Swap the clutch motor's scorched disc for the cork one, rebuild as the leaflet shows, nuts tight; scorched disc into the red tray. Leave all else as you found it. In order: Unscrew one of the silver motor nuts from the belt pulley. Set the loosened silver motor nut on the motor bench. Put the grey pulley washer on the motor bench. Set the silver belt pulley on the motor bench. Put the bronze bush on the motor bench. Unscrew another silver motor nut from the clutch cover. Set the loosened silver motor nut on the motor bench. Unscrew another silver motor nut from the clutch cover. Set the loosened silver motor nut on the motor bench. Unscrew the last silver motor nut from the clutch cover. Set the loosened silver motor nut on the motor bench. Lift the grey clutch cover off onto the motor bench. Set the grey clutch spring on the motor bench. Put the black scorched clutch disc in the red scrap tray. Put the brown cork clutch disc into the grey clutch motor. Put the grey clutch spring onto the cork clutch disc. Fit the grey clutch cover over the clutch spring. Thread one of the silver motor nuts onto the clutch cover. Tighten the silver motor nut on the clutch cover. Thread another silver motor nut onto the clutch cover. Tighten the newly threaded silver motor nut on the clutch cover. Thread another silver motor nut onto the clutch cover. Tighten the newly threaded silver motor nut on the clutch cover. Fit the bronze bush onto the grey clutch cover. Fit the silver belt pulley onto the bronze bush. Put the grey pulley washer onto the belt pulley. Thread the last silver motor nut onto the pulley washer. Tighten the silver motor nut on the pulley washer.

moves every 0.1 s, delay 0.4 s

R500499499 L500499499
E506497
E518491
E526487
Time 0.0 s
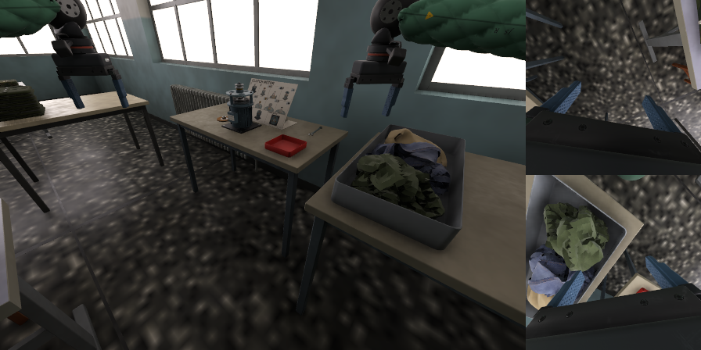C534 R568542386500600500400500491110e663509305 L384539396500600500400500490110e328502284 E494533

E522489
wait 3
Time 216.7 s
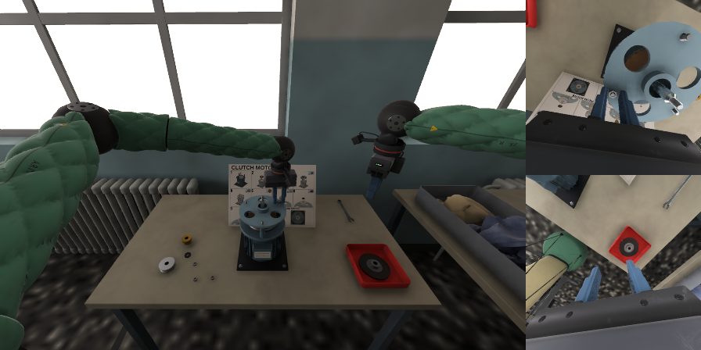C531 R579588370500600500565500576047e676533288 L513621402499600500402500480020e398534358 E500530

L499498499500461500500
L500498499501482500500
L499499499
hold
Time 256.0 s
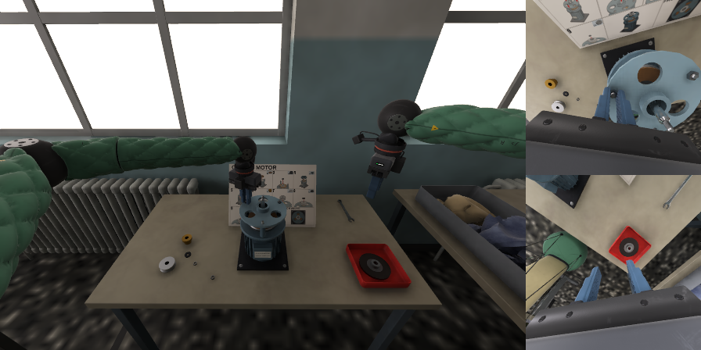C531 R579588370500600500565500576047e676533288 L482621402500600500585500448012e368551347 E500530

L500498499500500499508
hold
hold
L498499499500487500500
L498499499500465500500
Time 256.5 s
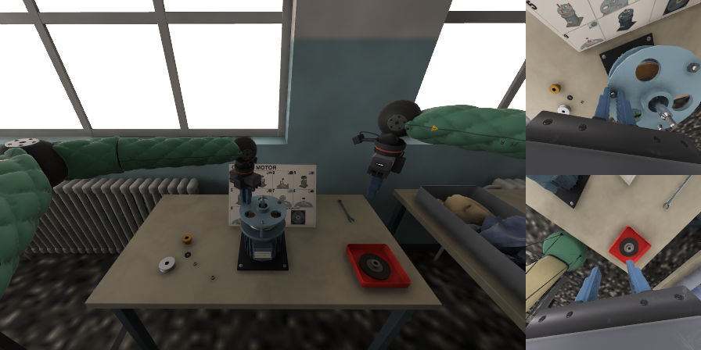C531 R579588370500600500565500576047e676533288 L482621402500600500583500444020e368551347 E500530

L499499499500450500500e505500503
L499499499500446500500
L499498499500445500500
L499498498500445500500e505502503
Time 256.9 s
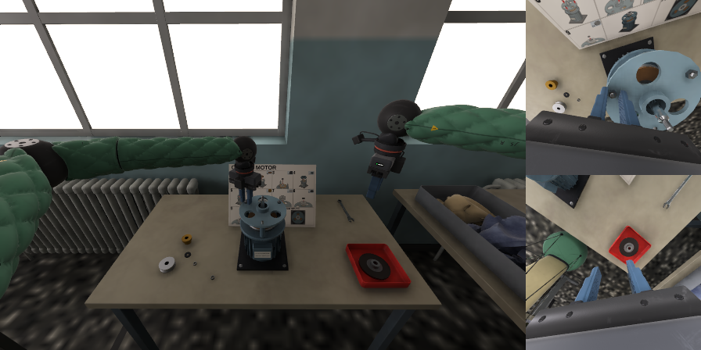C531 R579588370500600500565500576047e676533288 L482621402500600500590500457020e368552347 E500530

L499498499500445500500
L499498499500445500500e505501503
L499499499500445500500
L500498499500446500500e505501503
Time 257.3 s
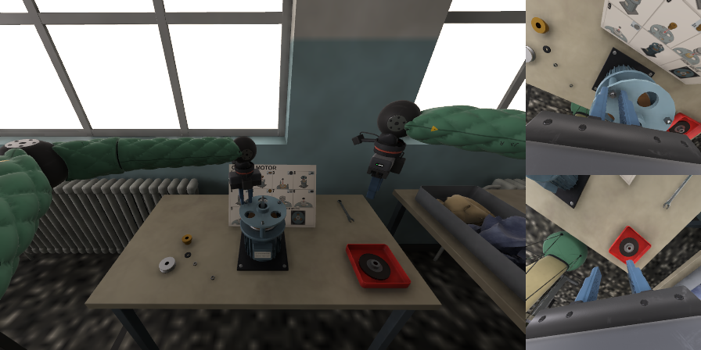C531 R579588370500600500565500576047e676533288 L482621402500600499593500537020e368552347 E500530

L499499499500445500500
L499498499500446500500e505500503
L499499499500446500500
L499498499501445500500e506498503
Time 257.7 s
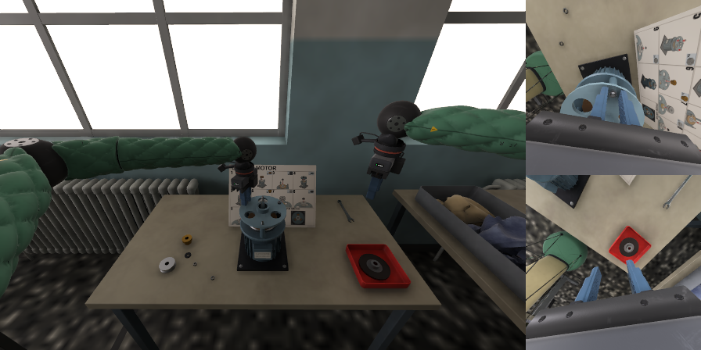C531 R579588370500600500565500576047e676533288 L482622402500600500545500590020e368551347 E500530

L499499498500445500500
L499498499500446500500e505501503
L499499499500446500500
L499499499500446499500e505501503
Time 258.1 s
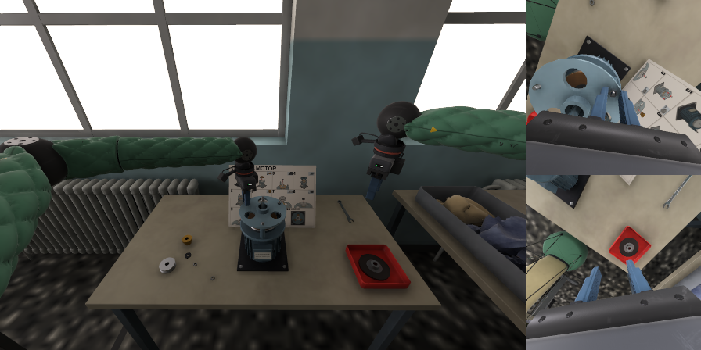C531 R579589370500600500565500576047e676534288 L482622402500600500463500593020e368550347 E500530

L499499499500446499500
L499498499500445500500e505501503
L499499499500457500480
L499498499500481500500
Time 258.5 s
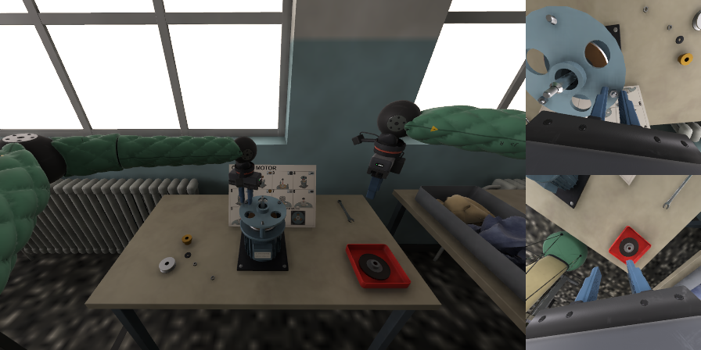C531 R579588370500600500565500576047e676533288 L482622402500600500403500525020e369549348 E500530

L499498499500495500500
hold
L500498499501512500500
L500498499501534500500e505503503
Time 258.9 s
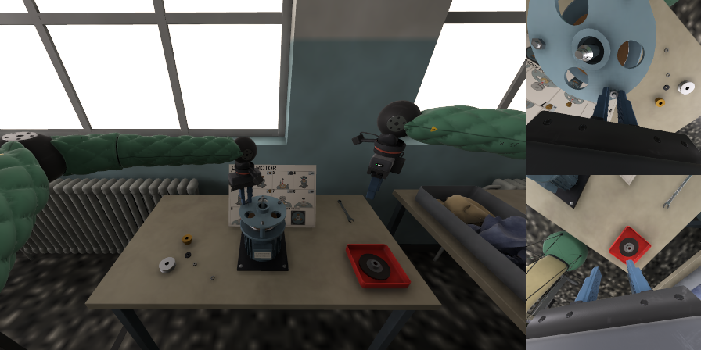C531 R579588370500600500565500576047e676533288 L482622402500600500408500460015e369548347 E500530

L500498499500550499500
L500498499500554500500e504507503
L500498499500554500500e504505503
L500498499500556500500
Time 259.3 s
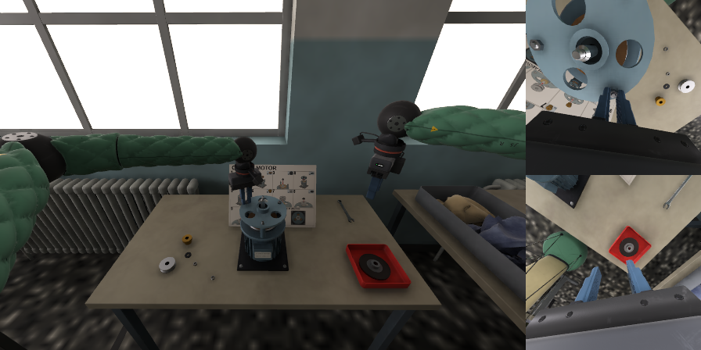C531 R579588370500600500565500576047e676533288 L482622402499600500405500469012e369548347 E500530

L500498499500554500500e505505503
L500498499500555500500
L500498499500554500500e505504503
L500498499500555499500
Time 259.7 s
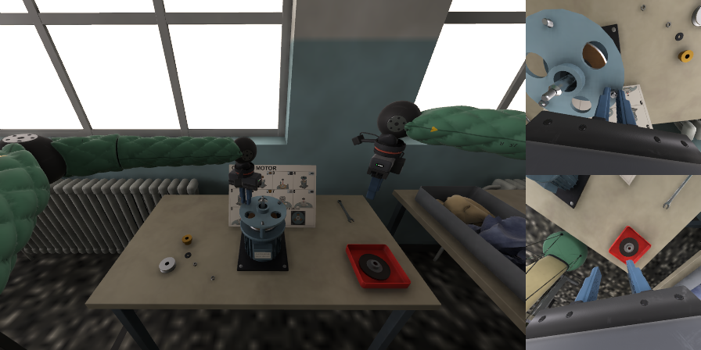C531 R579588370500600500565500576047e676533288 L482622402500600500408500538012e369549347 E500530

L499498499500555499500e504507503
L499498499500554500500
L499498499500555500500e505503503
L500498500500554500500
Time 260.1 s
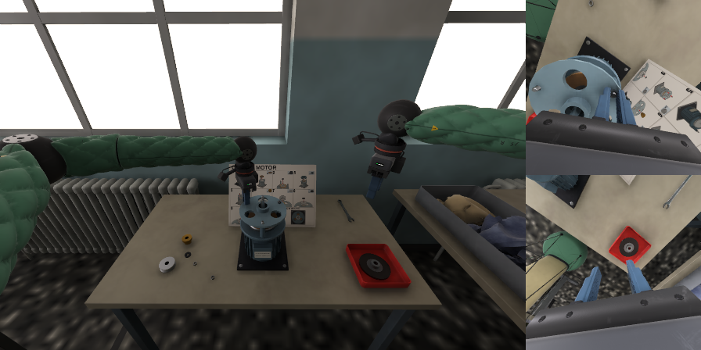C531 R579588370500600500565500576047e676533288 L482621402500600500474500597012e369549347 E500530

L500498500500552500500e505504503
L500498500500554499500
L499498500501553499500e505504503
L499498500501554500500
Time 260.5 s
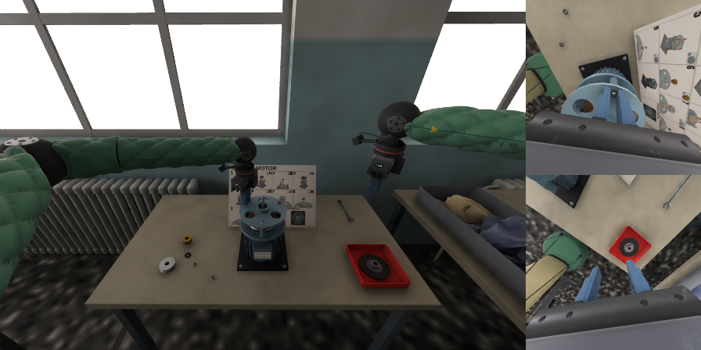C531 R579588370500600500565500576047e676533288 L482622402500600499554501584012e368550348 E500530

L500498500501553500500
L500498499500541500500
L500498499500518499500e505502503
hold
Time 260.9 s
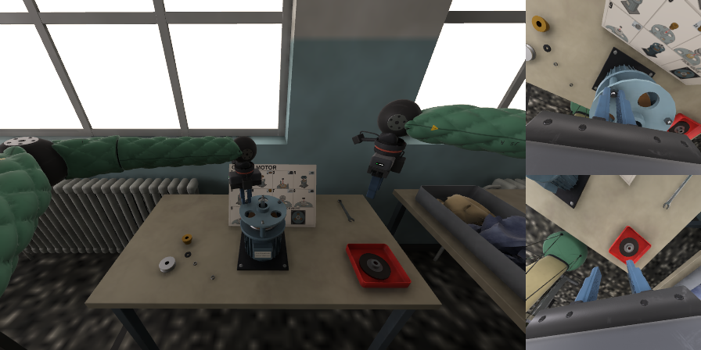C531 R579587370500600500565500576047e676533288 L482621402500600499596500528012e369550348 E500530

hold
L499499498500500500512
hold
hold
